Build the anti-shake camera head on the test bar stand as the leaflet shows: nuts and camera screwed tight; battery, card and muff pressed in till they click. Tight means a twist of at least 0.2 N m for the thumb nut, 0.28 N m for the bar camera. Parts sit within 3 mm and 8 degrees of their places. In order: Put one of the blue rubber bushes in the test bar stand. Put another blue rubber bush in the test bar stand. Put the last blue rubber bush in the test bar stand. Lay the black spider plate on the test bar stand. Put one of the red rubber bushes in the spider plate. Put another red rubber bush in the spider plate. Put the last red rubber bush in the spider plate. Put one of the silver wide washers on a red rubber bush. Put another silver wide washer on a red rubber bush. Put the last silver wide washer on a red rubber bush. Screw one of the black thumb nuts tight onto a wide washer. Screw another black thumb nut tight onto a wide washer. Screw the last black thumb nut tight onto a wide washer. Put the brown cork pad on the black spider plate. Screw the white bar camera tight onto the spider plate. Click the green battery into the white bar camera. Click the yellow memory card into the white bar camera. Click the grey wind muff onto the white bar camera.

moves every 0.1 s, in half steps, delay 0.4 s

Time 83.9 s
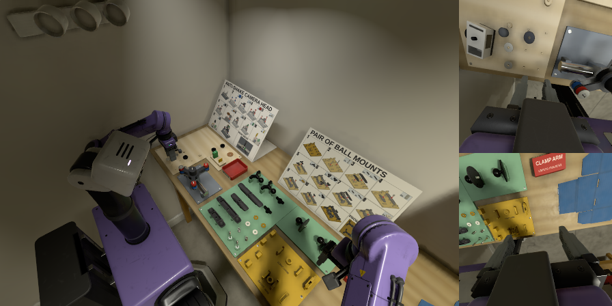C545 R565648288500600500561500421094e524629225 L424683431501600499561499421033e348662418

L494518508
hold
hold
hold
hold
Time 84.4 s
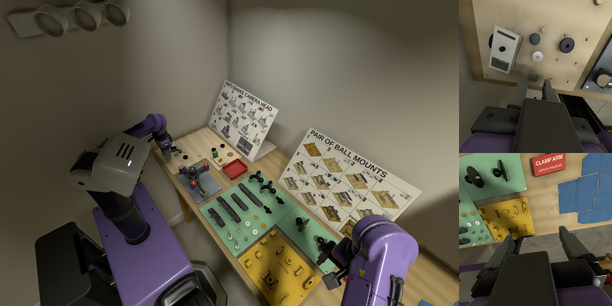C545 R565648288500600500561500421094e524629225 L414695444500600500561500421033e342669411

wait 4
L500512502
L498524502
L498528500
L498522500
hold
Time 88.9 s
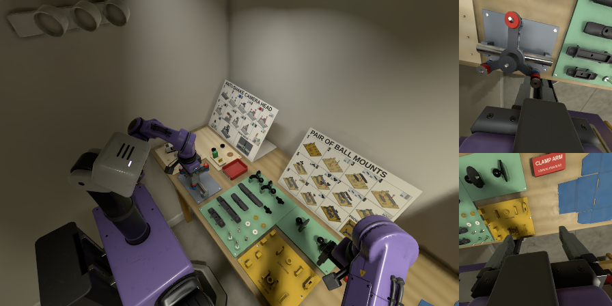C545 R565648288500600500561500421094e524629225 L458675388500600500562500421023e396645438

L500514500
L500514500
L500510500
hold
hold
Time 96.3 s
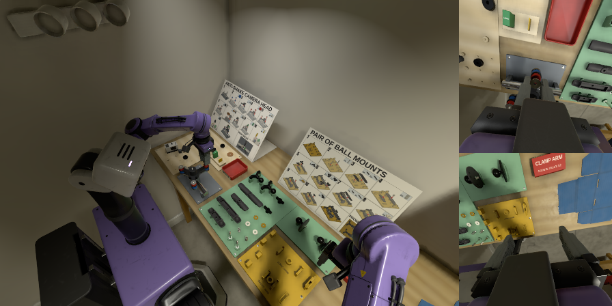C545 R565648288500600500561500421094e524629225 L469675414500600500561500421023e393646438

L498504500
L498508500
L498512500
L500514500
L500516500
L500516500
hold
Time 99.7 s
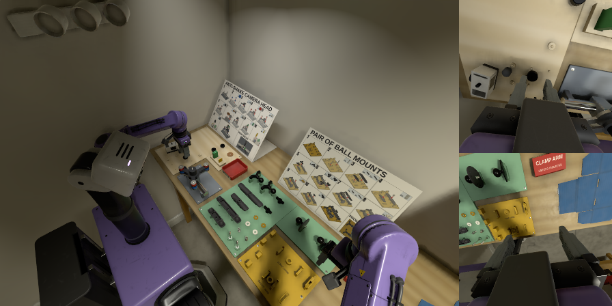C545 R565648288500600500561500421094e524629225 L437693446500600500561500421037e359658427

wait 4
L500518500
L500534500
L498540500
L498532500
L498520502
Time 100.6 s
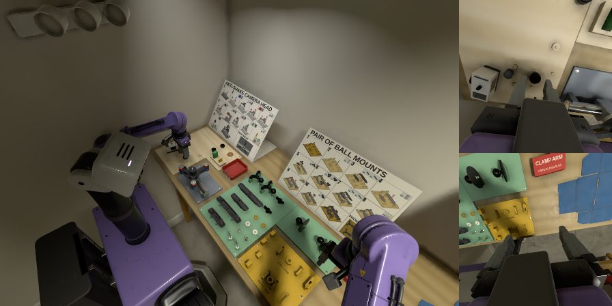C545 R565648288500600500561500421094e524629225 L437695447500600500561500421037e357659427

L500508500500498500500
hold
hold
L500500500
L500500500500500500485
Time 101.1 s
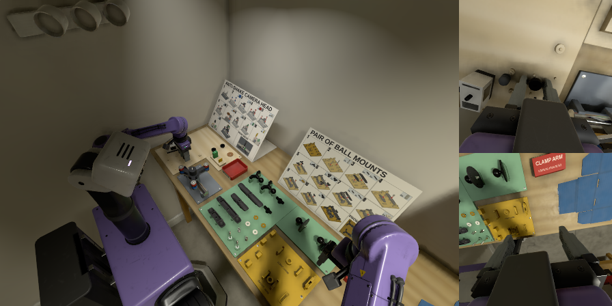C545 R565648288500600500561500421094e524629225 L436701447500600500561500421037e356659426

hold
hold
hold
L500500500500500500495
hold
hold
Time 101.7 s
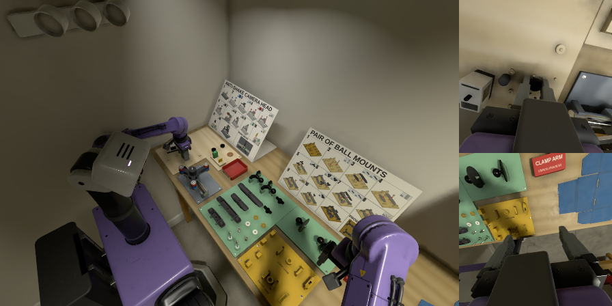C545 R565648288500600500561500421094e524629225 L436701447500600500561500421025e356659426

L500476496
L501452486500498500500
L506430462500492500500
L509424438500486500500
L510422418500480500500
L510424410500478500500
L510424406500478500500
L510426404498478502500
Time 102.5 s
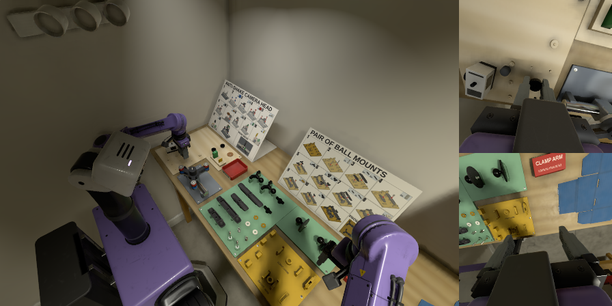C545 R565648288500600500561500421094e524629225 L437693443500600500564500423025e357659426

L513434402498478502500
L513450402498478502500
L510478418498482500500
L507502442498486500500e516494509
L501512468e508504504
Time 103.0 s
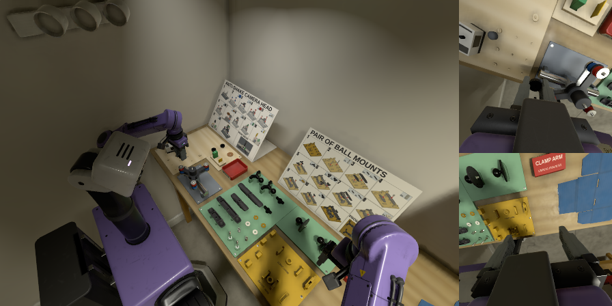C545 R565648288500600500561500421094e524629225 L439675422500600501576500435025e363654430

L501510486
hold
hold
hold
hold
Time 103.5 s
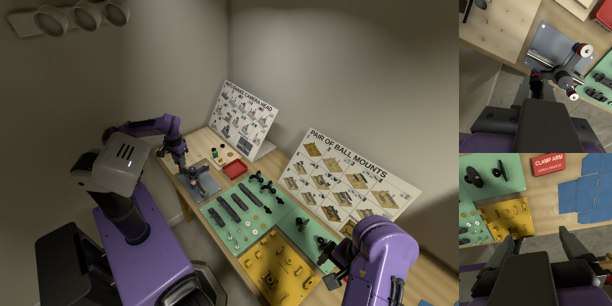C545 R565648288500600500561500421094e524629225 L441674410500600500582500442025e367652432

L500504500
L500510500
L500514500
L500514500
L498510500
L498508500
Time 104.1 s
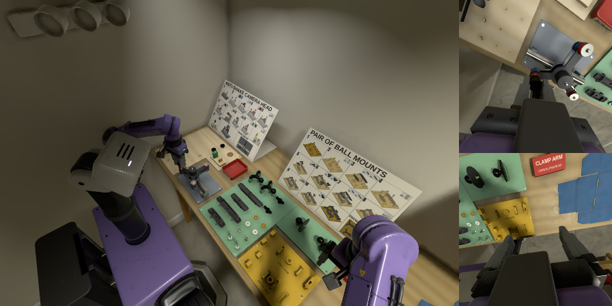C545 R565648288500600500561500421094e524629225 L441674410500600500582500442025e367653432

hold
hold
L500502500500500500500
hold
L500502500500524500500
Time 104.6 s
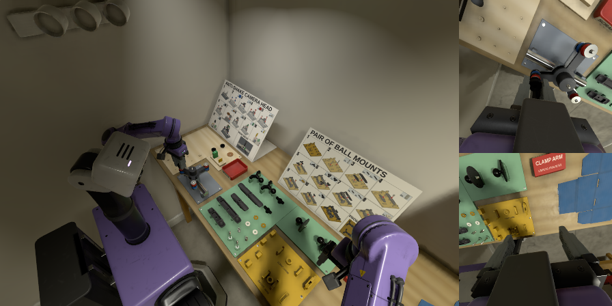C545 R565648288500600500561500421094e524629225 L441676410500600500582500442025e366653432

L500502500500568500500
L500502500500610500500
L500502500500632500500
L500502500500640502500
L500502500500640502500
L500502500500642500500
L500502500500642500500
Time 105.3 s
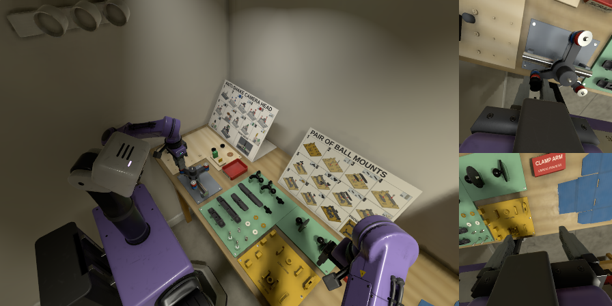C545 R565648288500600500561500421094e524629225 L441676410500600500560500420025e366653431

L502502500500642500500e504506504
L502502500500640500500
L502502500500640500500
L502502500500640500500
L502502500500642500500
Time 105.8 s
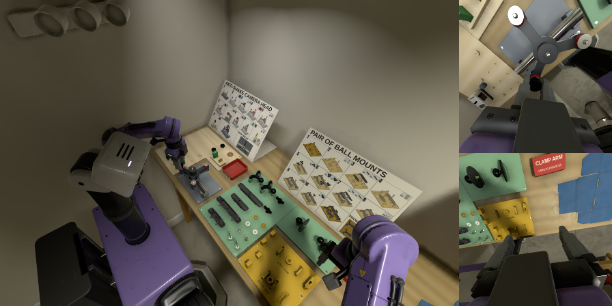C545 R565648288500600500561500421094e524629225 L441676410500600500452500412025e366654432

L502502500500642500500
L502502500500642500500
L502502500500640500500
L502502500500640500500
L502502500500642500500
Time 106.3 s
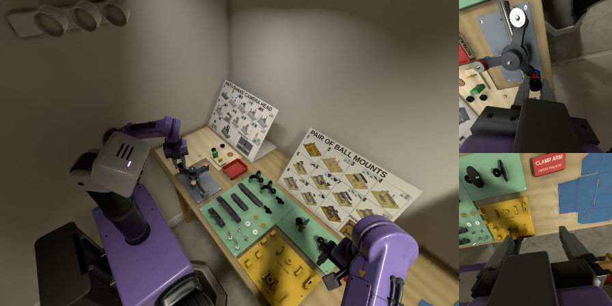C545 R565648288500600500561500421094e524629225 L441676410500600500400500497025e367654432

L502502500500642500500
L502502500500642500500
L502502500500640500500
L502502498500640500500
L502502498500642500500
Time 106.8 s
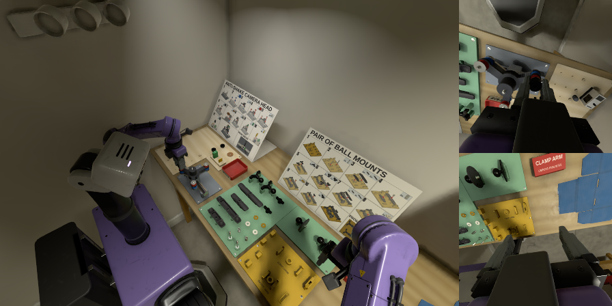C545 R565648288500600500561500421094e524629225 L441676410500600500438500579025e367655432

L502502498500642500500
L502502498500626500500
L502502498500594500500
L502502498500560500500
hold
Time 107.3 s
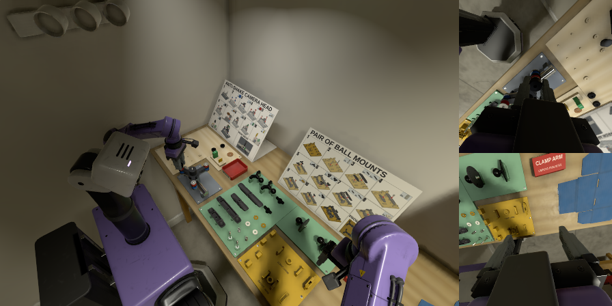C545 R565648288500600500561500421094e524629225 L441676410500600500546500589025e367655432

hold
hold
hold
L500500500
hold
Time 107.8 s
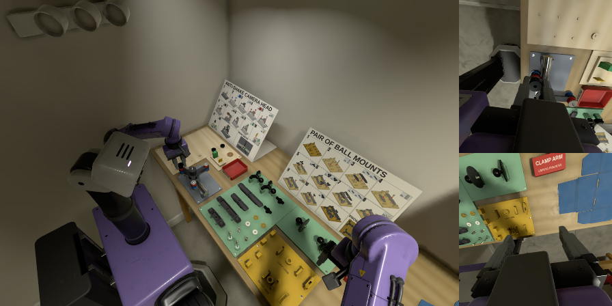C545 R565648288500600500561500421094e524629225 L441676410500600501586500552025e367655432

hold
hold
L500500500500500500514
L502500500500500500510
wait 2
L500500500500482500500
L500502500500440500500
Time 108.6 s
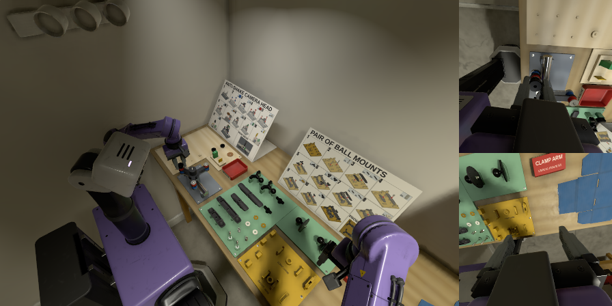C545 R565648288500600500561500421094e523629225 L441677410500600501586500551039e367655432

L500502500500398500500
L500502500500372500500
L500500500500364500500
L500500500500362500500
L500500500500360498500
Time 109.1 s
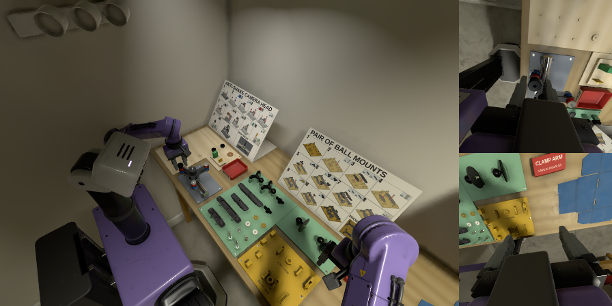C545 R565648288500600500561500421094e523629225 L441677410500600501580500560035e367655432

L500500500500360498500
L498500500500360500500
L498498500500360500500
L500498500500360500500
L500500500500360500500
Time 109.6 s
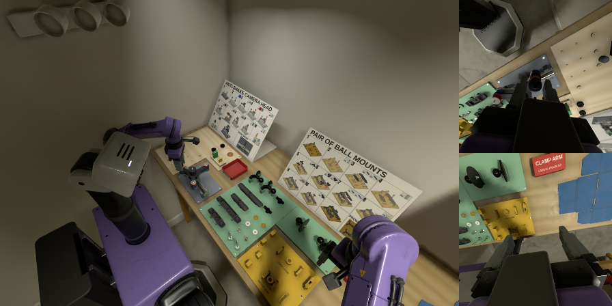C545 R565648288500600500561500421094e524629225 L441677410500600500494500600035e367654432

L500500500500362500500
L500500500500362500500
L500500500500360500500
L500500500500360500500e504502502
L500500500500360500500
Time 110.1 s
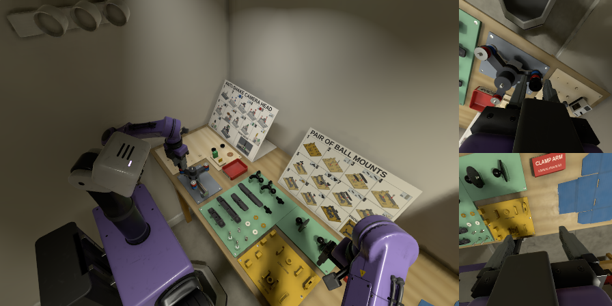C545 R565648288500600500561500421094e524629225 L441677410500600500406500535035e366653431

L500500500500362500500
L500500500500360500500
L500500500500360500500
L500500500500360500500
L500500500500360500500
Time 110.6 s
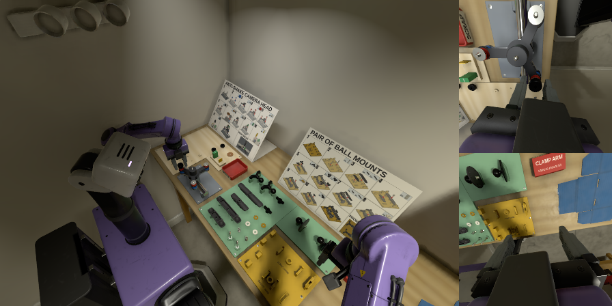C545 R565648288500600500561500421094e523629225 L441677410500600500423500437035e366653431

L500500500500360500500
L500500500500360500500
L500500498500362500500
L500500498500362500500
L500500500500370500500
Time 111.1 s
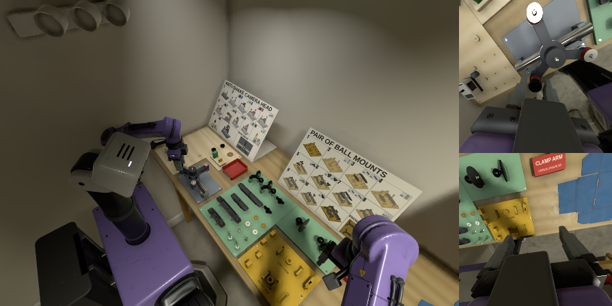C545 R565648288500600500561500421094e523629225 L441677410500600500516500401035e366652431

L500500500500392498500
L500498500500424498500
L498498500500458500500
hold
L500500500
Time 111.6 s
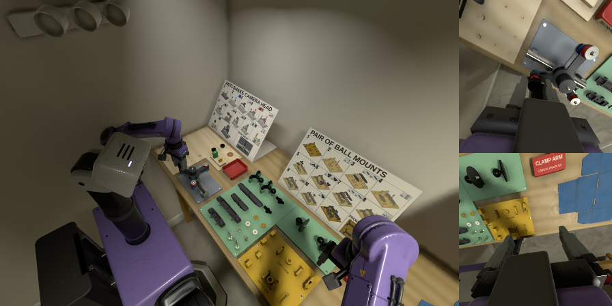C545 R565648288500600500561500421094e523629225 L441677410499600500588501453035e366652431

hold
L500500500500500500486
hold
hold
hold
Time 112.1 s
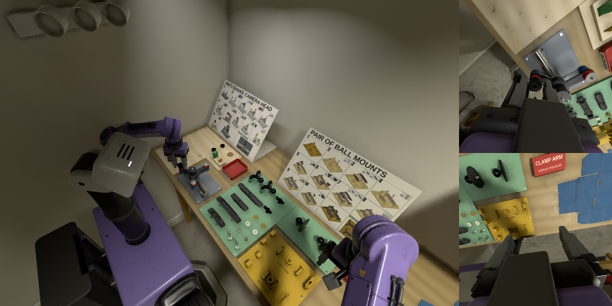C545 R565648288500600500561500421094e523629225 L441677410499600500599501486035e365651431

L502500500500504498495
L502500500500538498500
L502500500500582500500
L502500500500618500500e504506504
L502500500500634500500
L502500500500640500500
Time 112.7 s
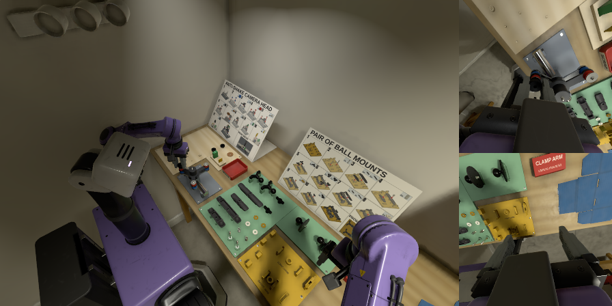C545 R565648288500600500561500421094e524629225 L441677410500600500599500485025e365652431

L502500500500640500500
L502500500500640500500
L502500500500640500500
L502500500500640500500
L502500500500640502500
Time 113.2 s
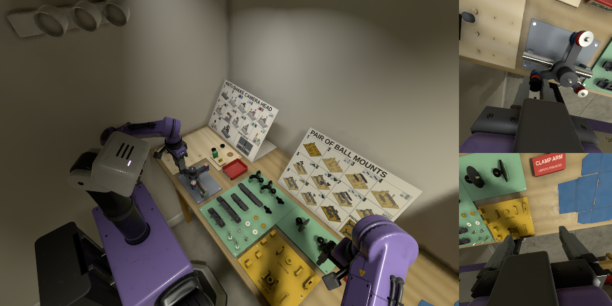C545 R565648288500600500561500421094e524629225 L441677410500600500560500420025e366652431

L502500500500640502500
L502500500500640500500
L502500500500640500500
L502500500500640500500e504506504
L502500500500640500500
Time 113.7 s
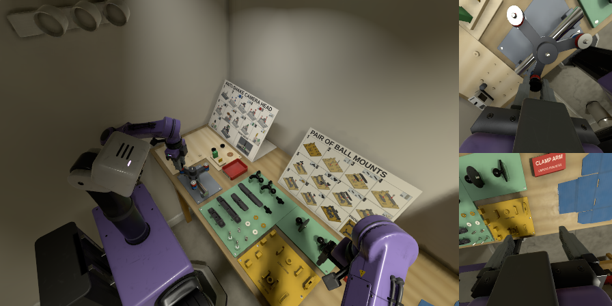C545 R565648288500600500561500421094e524629225 L441677410500600500452500413025e366653431

L502500500500640500500
L502500500500640500500
L502500500500640500500
L502500500500640500500
L502500500500640500500
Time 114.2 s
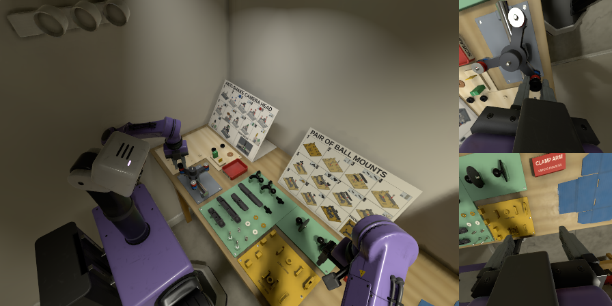C545 R565648288500600500561500421094e524629225 L441677410500600500401500488025e366653432

L502500500500640500500
L502500500500640500500
L502500500500640500500e502508504
L502500500500640500500
L502500500500640500500
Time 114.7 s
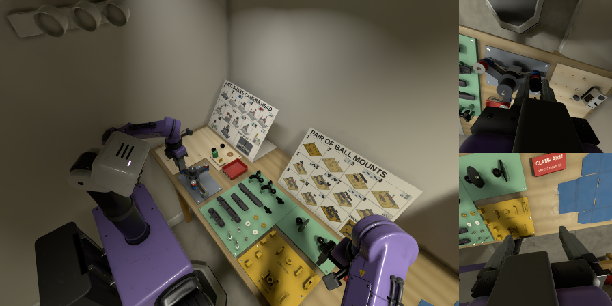C545 R565648288500600500561500421094e524629225 L441677410500600500448500585025e366654432

L502500500500638500500
L502500500500624500500
L502500500500606500500
L502500500500572500500
hold
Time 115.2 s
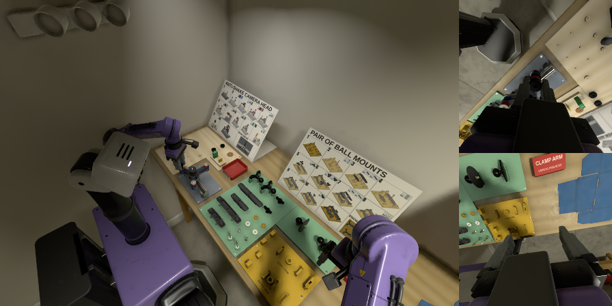C545 R565648288500600500561500421094e524629225 L441677410500600500548500588025e367655432

hold
hold
hold
L502500500500500500515
L502500500500500500510
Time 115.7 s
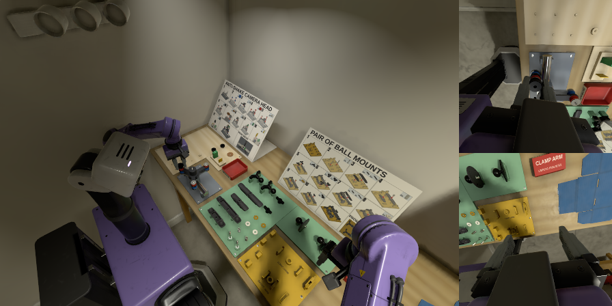C545 R565648288500600500561500421094e524629225 L441677410500600500589500545025e367655432

hold
hold
L498500500500482500500
L498500500500440500500
L500500500500396500500
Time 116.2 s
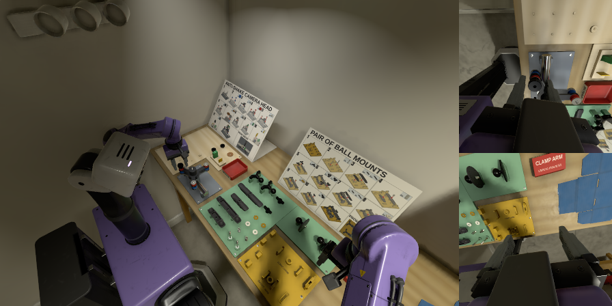C545 R565648288500600500561500421094e523629225 L441677410500600501590500544035e367655432

L500500500500370500500
L500500500500362500500
L500500500500362500500
L500500500500360500500
L500500500500360500500
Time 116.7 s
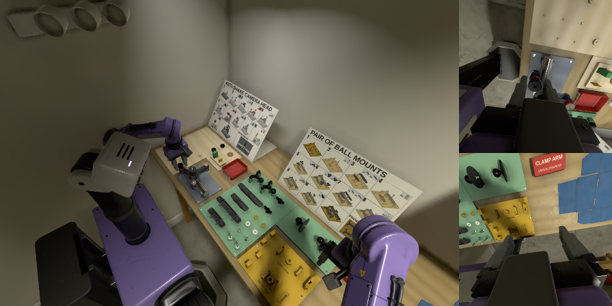C545 R565648288500600500561500421094e523629225 L441677410500600501574500568035e367655432

L500500500500360498500e500504502
L500498500500360498500
L498500500500360500500
L500500500500360500500
L500500500500362500500
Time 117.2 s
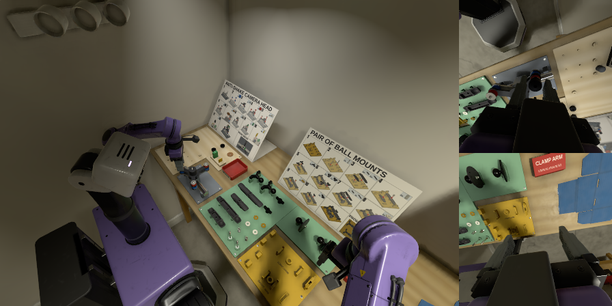C545 R565648288500600500561500421094e524629225 L441677410499600500479500598035e366654432

L500500498500362500500
L500500500500360500500
L500500500500360500500
L500500500500360500500
L500498500500362500500
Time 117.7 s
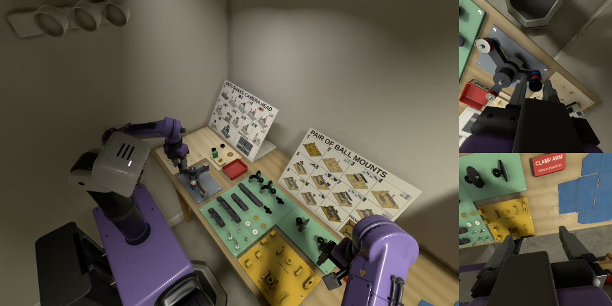C545 R565648288500600500561500421094e524629225 L441677410500600500402500521035e366654432

L500498500500360500500
L500500500500360500500
L500500500500360500500
L500500500500362500500
L500500500500362500500
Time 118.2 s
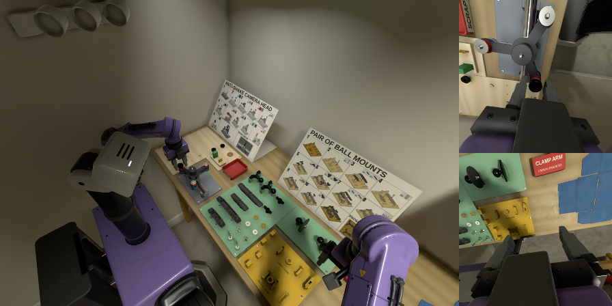C545 R565648288500600500561500421094e524629225 L441677410500600500432500427035e366653431

L500500500500360500500
L500500500500360500500
L500500500500360500500
L500500500500366498500e498502500
L500500500500378498500
